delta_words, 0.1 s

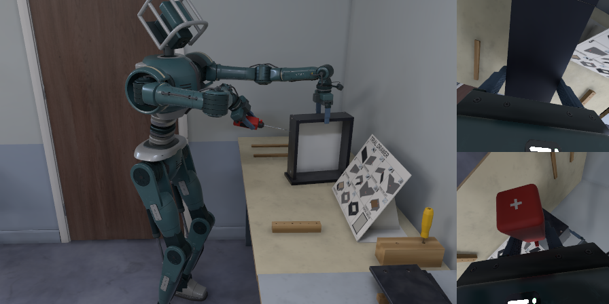R 103 529 1704, 60 72 34, 19 -54 82, 42. L 425 531 1780, 2 100 1, 16 0 -99, 95. Base. Camera 829, 0 36 93, 100 1 0

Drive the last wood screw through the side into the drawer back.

R left 13 up 3 away 14 tipnear 5 ccw 7 tipright 5 close 10 L left 1 down 1 near 1 tipnear 1 tipleft 1 close 10 B500500500
